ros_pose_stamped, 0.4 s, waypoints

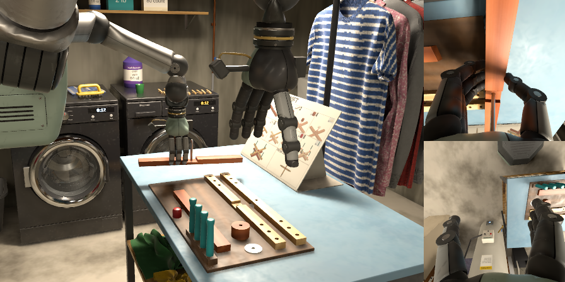R 415 -336 380, 0 0 -100, 0 100 0, 126, tips 0 -75 145, 23 74 147, 0 74 147, -23 74 147. L 513 445 85, 0 0 -100, 15 99 0, 30, tips 0 26 145, 23 -22 146, 0 -22 146, -23 -22 147. Base. Camera 82 -922 580, 36 89 -29, 93 -37 2
right_pose: {position: {x: 0.4151, y: -0.3359, z: 0.3796}, orientation: {x: 0.000, y: -1.000, z: 0.000, w: 0.001}}
right_gripper: {position: 0.1261}
right_thumb: {thumb_x: 0.0000, thumb_y: -0.0753, thumb_z: 0.1451}
right_index: {index_x: 0.0230, index_y: 0.0736, index_z: 0.1467}
right_middle: {middle_x: 0.0000, middle_y: 0.0736, middle_z: 0.1467}
right_ring: {ring_x: -0.0230, ring_y: 0.0736, ring_z: 0.1467}
left_pose: {position: {x: 0.5128, y: 0.4447, z: 0.0847}, orientation: {x: -0.074, y: -0.997, z: 0.002, w: 0.001}}
left_gripper: {position: 0.0300}
left_thumb: {thumb_x: 0.0000, thumb_y: 0.0256, thumb_z: 0.1445}
left_index: {index_x: 0.0230, index_y: -0.0222, index_z: 0.1460}
left_middle: {middle_x: 0.0000, middle_y: -0.0221, middle_z: 0.1463}
left_ring: {ring_x: -0.0230, ring_y: -0.0221, ring_z: 0.1466}
base: {forward: 0.0000, left: 0.0000, turn_left: 0.000}

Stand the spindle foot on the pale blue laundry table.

right_pose: {position: {x: 0.4148, y: -0.3360, z: 0.3790}, orientation: {x: 0.000, y: -1.000, z: 0.000, w: 0.001}}
left_pose: {position: {x: 0.5039, y: 0.4872, z: 0.0814}, orientation: {x: 0.148, y: -0.989, z: 0.002, w: -0.002}}
left_gripper: {position: 0.0153}
left_thumb: {thumb_x: 0.0000, thumb_y: -0.0003, thumb_z: 0.1341}
left_index: {index_x: 0.0230, index_y: -0.0085, index_z: 0.1415}
left_middle: {middle_x: 0.0000, middle_y: -0.0089, middle_z: 0.1421}
left_ring: {ring_x: -0.0230, ring_y: -0.0082, ring_z: 0.1416}
base: {forward: 0.0000, left: -0.0001, turn_left: 0.000}
